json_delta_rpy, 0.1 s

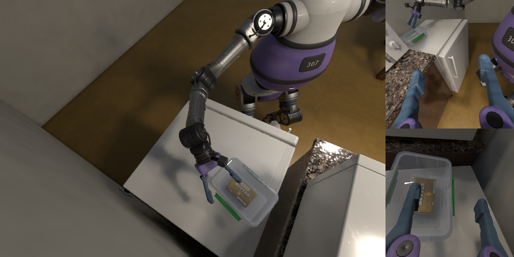R 625 -589 116, 76 28 -59, 35 -94 0, 100. L 476 110 236, -23 -89 -39, -97 23 4, 100. Camera 739 -667 748, -50 4 -86, 22 97 -9

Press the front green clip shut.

{"right": {"position": {"x": -5.0, "y": -19.7, "z": 0.1}, "rotation": {"roll": 0.2, "pitch": -0.5, "yaw": -0.6}}}
